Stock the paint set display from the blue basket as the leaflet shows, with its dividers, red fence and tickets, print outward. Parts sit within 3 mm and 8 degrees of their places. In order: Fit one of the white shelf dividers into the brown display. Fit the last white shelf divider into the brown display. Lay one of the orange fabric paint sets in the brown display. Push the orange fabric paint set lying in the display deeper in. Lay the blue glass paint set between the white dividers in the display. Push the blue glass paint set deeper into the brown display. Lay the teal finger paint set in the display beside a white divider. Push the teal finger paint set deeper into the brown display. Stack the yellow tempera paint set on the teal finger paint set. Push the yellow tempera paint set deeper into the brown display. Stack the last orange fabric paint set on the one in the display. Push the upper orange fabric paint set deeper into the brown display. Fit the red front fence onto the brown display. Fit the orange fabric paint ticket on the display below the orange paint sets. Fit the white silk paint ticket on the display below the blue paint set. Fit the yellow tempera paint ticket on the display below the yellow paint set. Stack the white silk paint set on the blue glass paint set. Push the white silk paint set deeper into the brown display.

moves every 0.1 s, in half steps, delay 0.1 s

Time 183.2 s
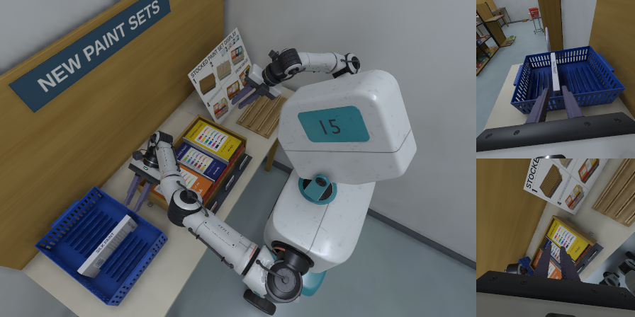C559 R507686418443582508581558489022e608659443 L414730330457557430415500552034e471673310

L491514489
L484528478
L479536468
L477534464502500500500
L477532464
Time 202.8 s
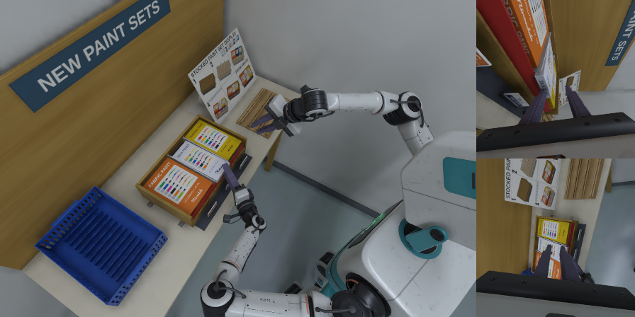C559 R524685389451582529570557458022e631644380 L498734375459511590489401507050e496691254

L492500503
L492500503
L493500505
L494502503
L496502502
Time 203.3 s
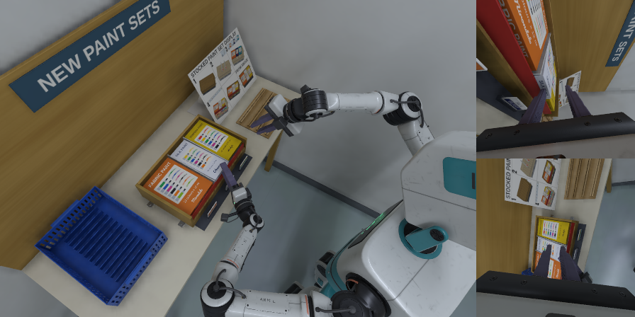C559 R524685389451582529570557458022e631644380 L496734376459511590489401507050e496691255

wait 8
L500502500
hold
hold
hold
L498500504e499494506
L496500504
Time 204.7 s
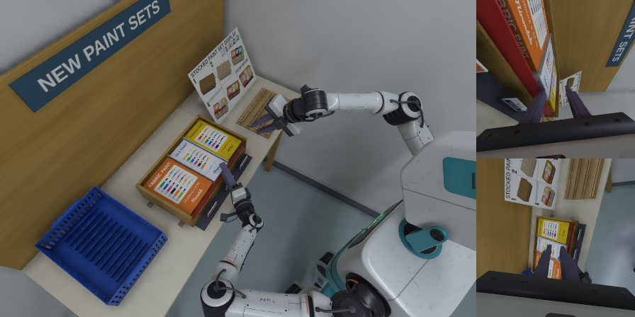C559 R524685389451582529570557458022e631644380 L496734376459512590489401507050e496691255

hold
L496500502
hold
hold
hold
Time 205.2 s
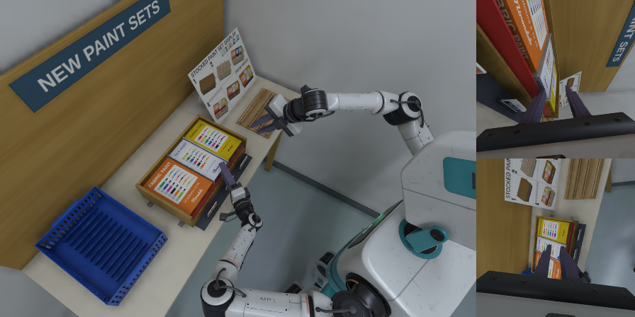C559 R524685389451582529570557458022e631644380 L495734377459512590489401507050e496691255

L516486483
L529468464
L535446451
L531432445e492464451
L519430449
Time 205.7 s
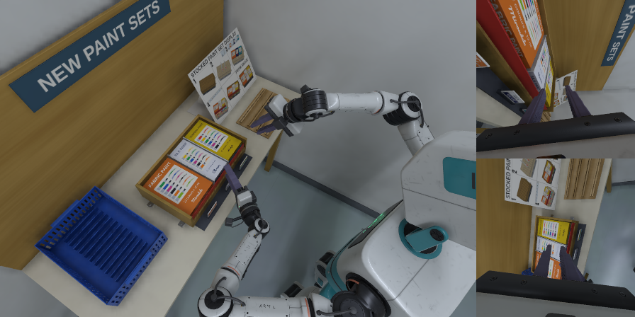C559 R524685389451582529570557458022e631644380 L502724367459512590489401508050e494686246

L508438461
L502456474
L499472484
L499486492
hold
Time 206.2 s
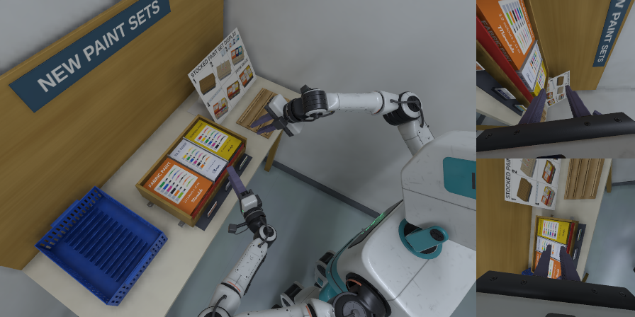C559 R524685389451582529570557458022e631644380 L503713360459512590489401508050e494681238

hold
hold
hold
hold
hold
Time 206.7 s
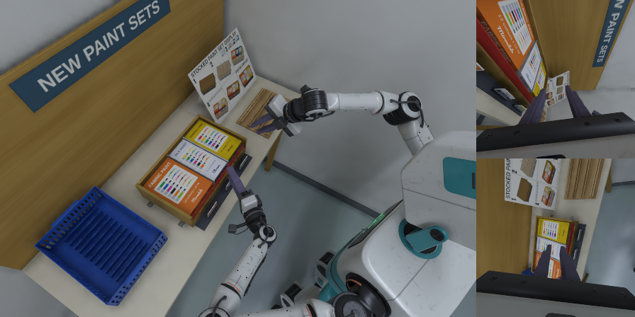C559 R524685389451582529570557458022e631644380 L503713360459511590489401507050e494681238

hold
hold
